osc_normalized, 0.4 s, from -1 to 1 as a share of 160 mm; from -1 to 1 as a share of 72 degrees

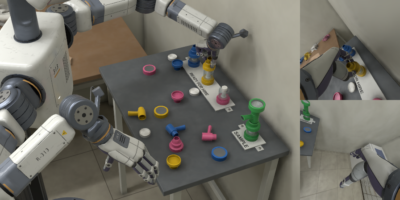R 400 -330 319, 0 0 -100, 100 0 0, 96, tips 15 -12 123, 21 106 124, 4 106 125, -13 107 122, -28 104 102. L 577 436 108, 1 4 -100, 45 -89 -3, 28, tips 15 -23 124, 25 -66 126, 6 -67 125, -10 -42 56, -22 -42 51. Base. Camera 561 -1046 1186, -11 74 -66, 99 14 -1

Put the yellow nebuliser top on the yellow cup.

[0.000, 0.000, 0.000, 0.000, 0.000, 0.000, -1.00, 0.000, 0.000, 0.000, 0.000, 0.000, 0.000, 0.000, 0.000, 0.000, 0.000, 0.000, 0.000, 0.000, 0.000, 0.000, -0.001, -0.001, -0.061, 0.000, 0.000, 0.000, 0.72, 0.000, 0.000, 0.000, 0.000, 0.000, 0.000, 0.000, 0.000, 0.000, 0.000, 0.000, 0.000, 0.000, 0.000, 0.000, 0.000, 0.000, 0.000]
